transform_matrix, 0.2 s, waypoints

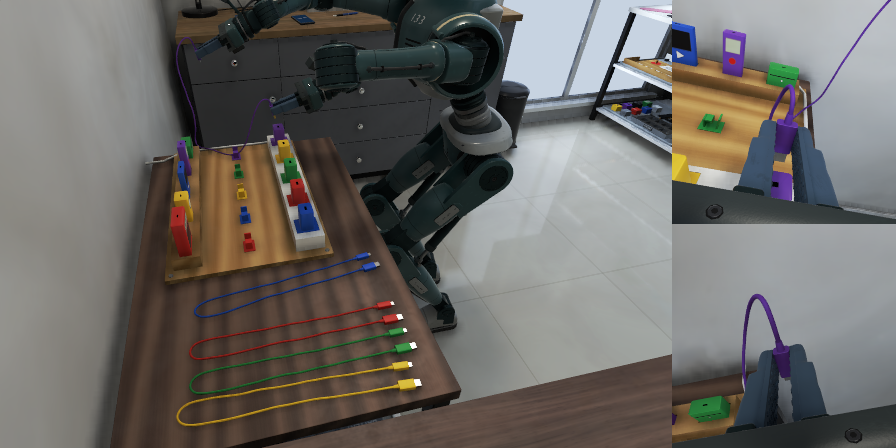R 688 -55 241, 89 16 -42, 17 -98 0, 11. L 490 84 132, 94 15 -30, 16 -99 -1, 15. Base. Camera 416 1204 614, -6 -78 -62, -100 8 0
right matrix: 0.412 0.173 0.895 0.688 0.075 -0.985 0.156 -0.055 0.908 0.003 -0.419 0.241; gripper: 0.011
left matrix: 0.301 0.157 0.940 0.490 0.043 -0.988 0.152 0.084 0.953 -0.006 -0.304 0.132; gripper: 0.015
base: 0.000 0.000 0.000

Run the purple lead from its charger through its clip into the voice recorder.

right matrix: 0.412 0.173 0.895 0.688 0.076 -0.985 0.155 -0.055 0.908 0.004 -0.418 0.242; gripper: 0.000
left matrix: 0.138 0.158 0.978 0.482 0.021 -0.987 0.156 0.083 0.990 -0.001 -0.139 0.118; gripper: 0.000
